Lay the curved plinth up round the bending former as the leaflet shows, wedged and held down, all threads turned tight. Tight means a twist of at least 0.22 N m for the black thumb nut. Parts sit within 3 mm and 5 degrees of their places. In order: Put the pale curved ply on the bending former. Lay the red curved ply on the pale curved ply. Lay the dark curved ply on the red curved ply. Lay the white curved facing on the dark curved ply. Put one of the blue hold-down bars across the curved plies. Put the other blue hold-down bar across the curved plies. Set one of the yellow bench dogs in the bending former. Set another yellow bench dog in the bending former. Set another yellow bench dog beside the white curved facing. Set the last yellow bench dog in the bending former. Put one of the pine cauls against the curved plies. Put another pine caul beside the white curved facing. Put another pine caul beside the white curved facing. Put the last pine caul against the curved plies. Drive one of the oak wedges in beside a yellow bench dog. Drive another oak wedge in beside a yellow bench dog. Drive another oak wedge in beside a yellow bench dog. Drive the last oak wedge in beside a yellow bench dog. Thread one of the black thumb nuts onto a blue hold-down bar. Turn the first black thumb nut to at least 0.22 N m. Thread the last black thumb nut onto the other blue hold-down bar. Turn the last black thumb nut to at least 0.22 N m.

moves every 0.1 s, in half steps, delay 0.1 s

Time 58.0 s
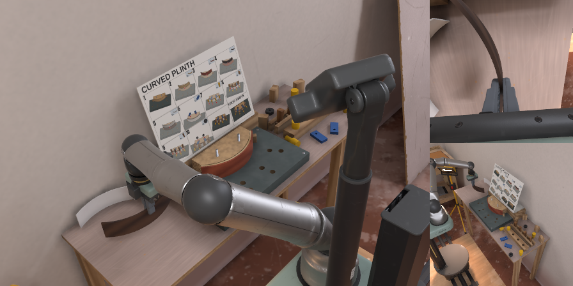C538 R439746488499600500572500430004e488662415

R620494523
R619496527e542462504
R616500534e534468515
R612502545e527470530
R605504560e515474548
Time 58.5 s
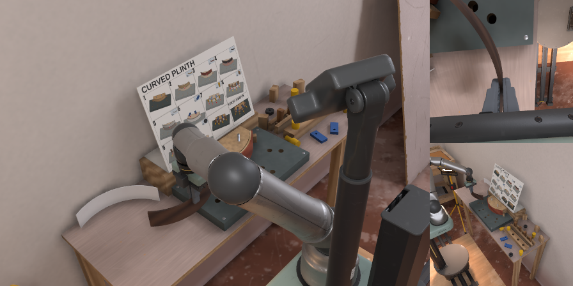C538 R475744496499600500572500430004e502648419

R596508573e504480564
R588512582e496488577
R581516591e490496588
R572516595e486504595
R563516597e484512597
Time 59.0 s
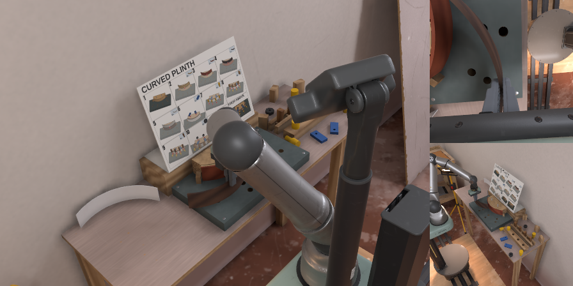C538 R499747518500600499572500430004e501646441

R549514595e482520594
R529514593e481528588
R511512580e482530572
R501508559
R498504534
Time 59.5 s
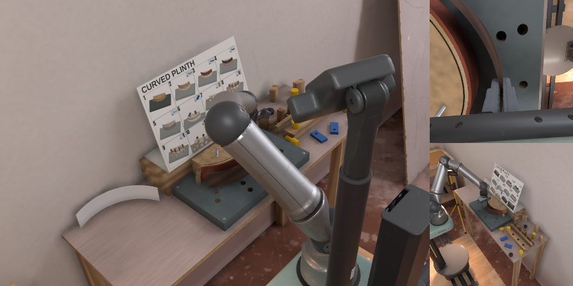C538 R509751542500600499572499430004e496652463

R497502514
hold
hold
hold
R497506506
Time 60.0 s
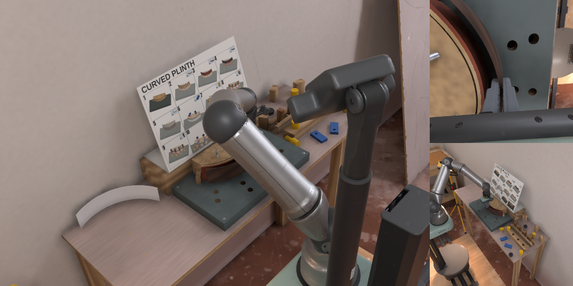C538 R508752545500600500572500430004e496653464

R492512509
R495512507
R498508502
R498504500
hold
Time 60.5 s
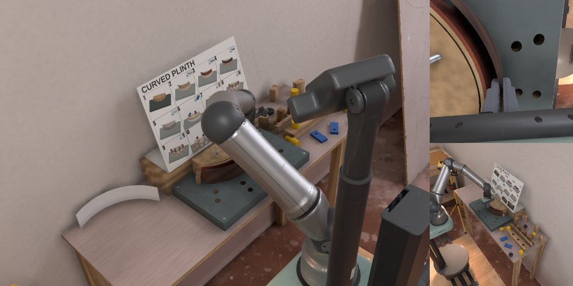C538 R507754546500600500572500430004e494655466

R500500500
hold
R500500500500500500511
hold
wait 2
R500496500
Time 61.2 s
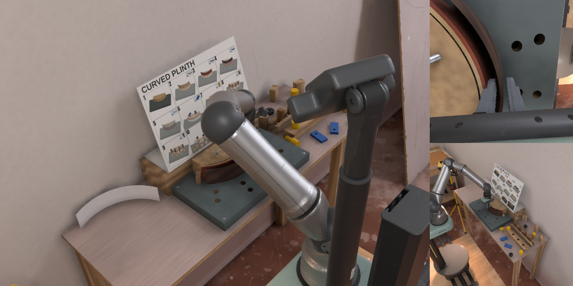C538 R507754546500600500572500430015e494655466

R500478500
R502460498
R510466490
R517484483
R522502480
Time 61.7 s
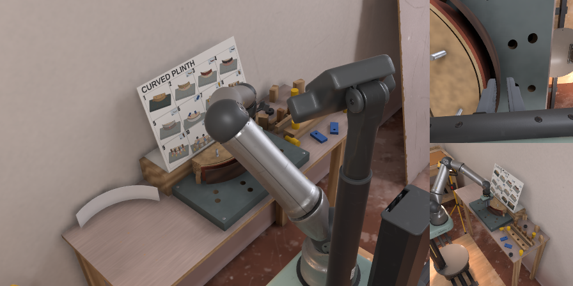C538 R509748544500600500572500430015e497651463

R520520481
R510538490
R500548500
R490534510
R485516513
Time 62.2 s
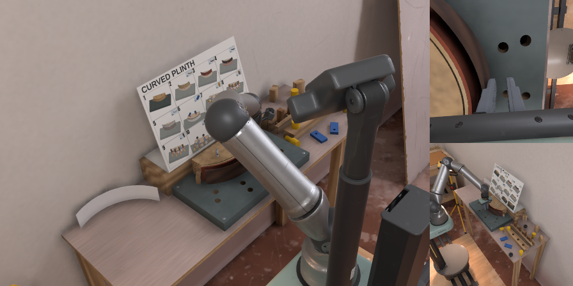C538 R511756542500600500572500430015e496653465

R485504515
R487500514
R490498508
R495500505
R497500504
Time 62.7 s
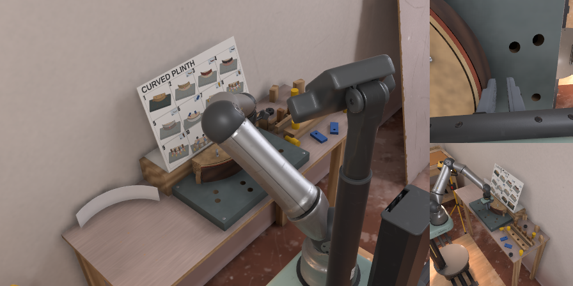C538 R508757545500600500572500430015e494655467

hold
R500500500
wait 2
R505496495
R510490490
R508470491
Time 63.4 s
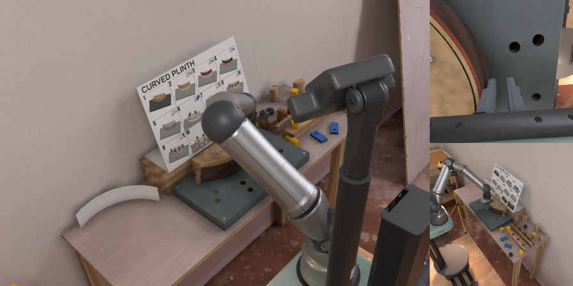C538 R509756544500600500571500430015e495654466

R497452493500502500500
R469442480500510500500
R440442460500520500500e490492433
R415460443500530498500
R400480434500536500500
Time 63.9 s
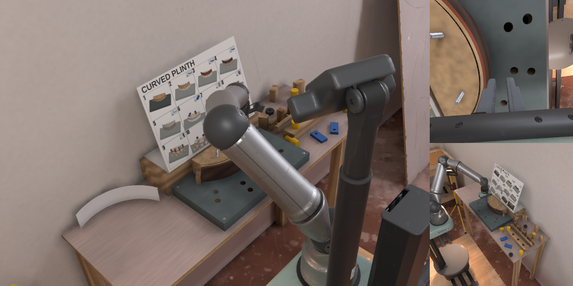C538 R500743538500600500563501423015e496650456

R392490435498536500500
R389494442498536500500e463534438
R383498451500536500500e459542447
R380500459500534500500e460546462
R378504469500534502500e459550478
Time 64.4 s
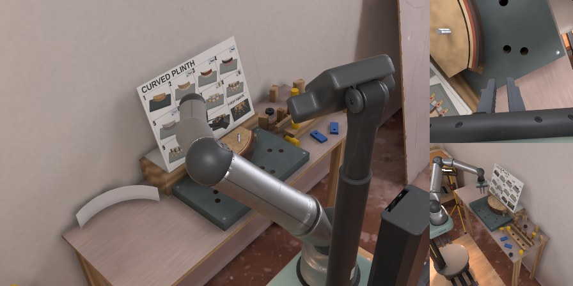C538 R466740521500600501530500405015e485660435

R376508477500534502500
R379510483500528502500
R381516492498522500500
R392526510498518502500
R405536527500514502500
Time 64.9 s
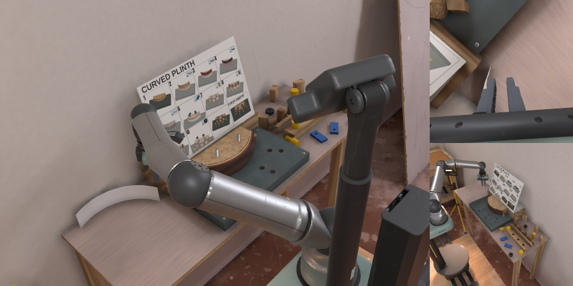C538 R436743517501600500508500400015e476672436

R423540540500512502500
R436544547500508502500
R455538544502504502500
R469526535
R486512520
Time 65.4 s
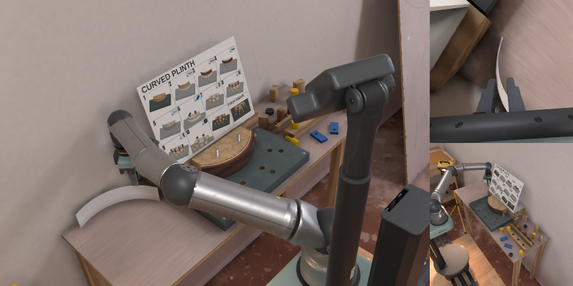C538 R417754528501600500500500400015e468689454

R497504507500500502500
R500500502
hold
hold
hold
R500512498
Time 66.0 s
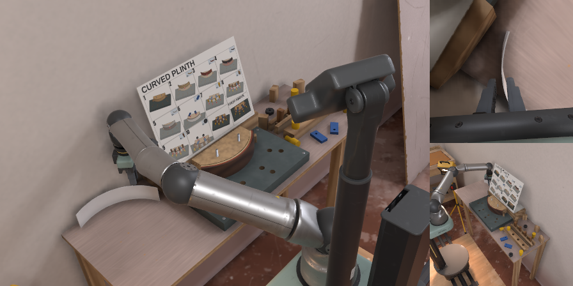C538 R417755529500600500499500400015e468690455

R500524498
R500530498
R502530500
R502524500
R500516500
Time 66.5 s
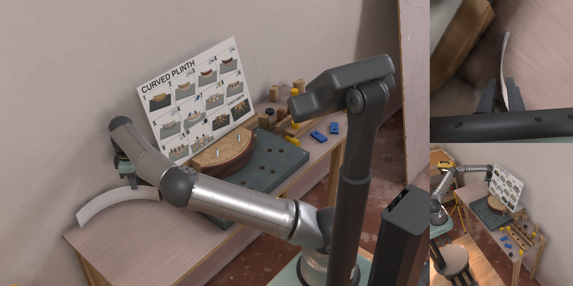C538 R417761529500600500499500400015e467692454

R500508500
hold
hold
hold
R500500500500500500484
hold
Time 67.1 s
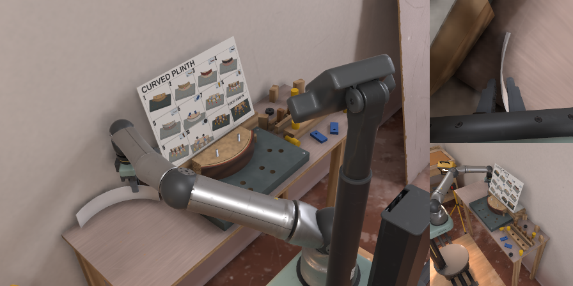C538 R417763529500600500500500400010e467693454

hold
hold
R505488497500502500500
R514470492500506500500
R537456478500516500500
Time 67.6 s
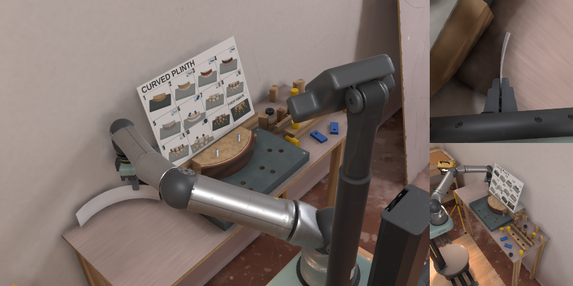C538 R418760528500600500497500400001e468691452

R568452462500528498500
R589448450500536500500
R597446447500540500500e528444414
R600446444498542498500
R601448442498544498500
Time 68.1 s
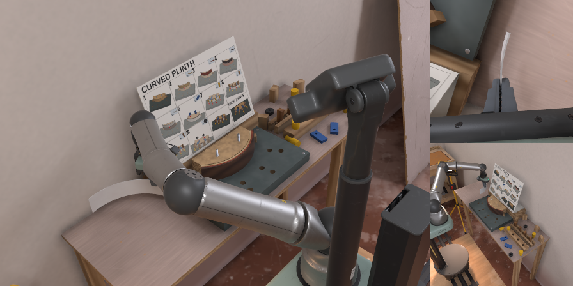C538 R441746515499600500465500406001e475675431

R602446444500544498500
R602446444500542498500e544464427
R598448445498544500500e542474431
R594450446498546500500e539480434
R579458458498554498500e526494446
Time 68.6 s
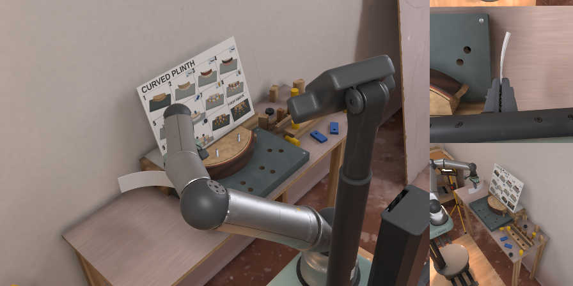C538 R468732500499600500430499429001e487666411

R558472472498566498500e505516464
R543482486498574498500e488530477
R538486493500576498500e480534486
R535490500500576500500e476534498
R529494506500576500500e472534507
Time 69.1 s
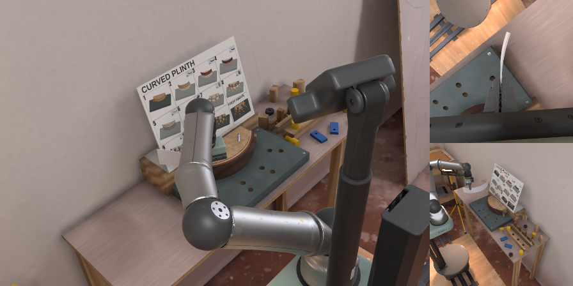C538 R481726496500600501401500490001e484672405

R526498515500576498500e468536518
R522504524500574500500e466536530
R522510537500574500500e469524543
R525512550500576500500e480500553
R527522564500574500500
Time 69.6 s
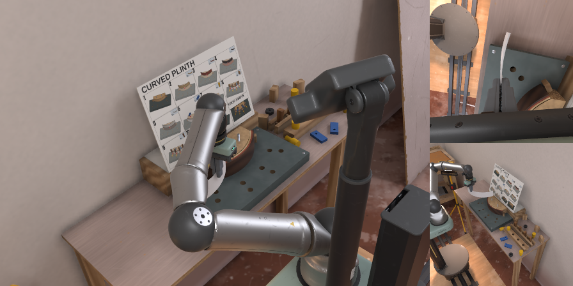C538 R488728504500600500419500558001e476679415

R528536579500570500500
R525548582500564500500e473518589
R517556574502554500500e486508577
R508562565502536500500
R503564560502516500500
